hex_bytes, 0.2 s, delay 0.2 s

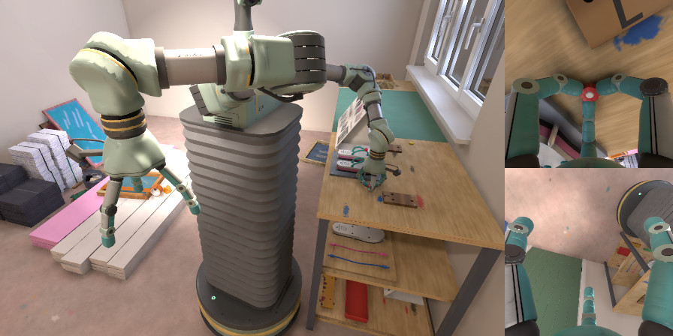R -192 318 397, 0 100 0, 48 0 88, 142, tips 0 -82 147, 71 41 147, -71 41 147. L 478 712 997, 0 100 0, -29 0 -96, 18, tips 0 18 131, 15 -8 130, -14 -8 130. Base. Camera 709, -1 52 86, 100 3 0

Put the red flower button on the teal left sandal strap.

7FC8067FE80080080000080080080080080080080080080080080469F800800800F93800800800800800800800800800800800800
